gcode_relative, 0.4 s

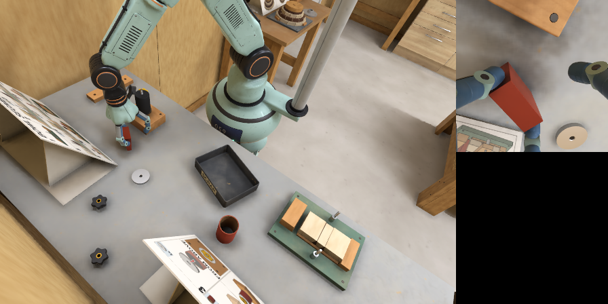R 358 -213 907, -10 9 -99, 16 99 7, 67, tips 0 -38 147, 41 24 146, -33 20 147. Base. Camera 757 289 1609, -59 -22 -77, -51 85 16

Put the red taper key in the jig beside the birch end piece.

G91 G1 X-4.8 Y61.3 Z39.8 A0.0 B-0.3 C-5.4 S52.0
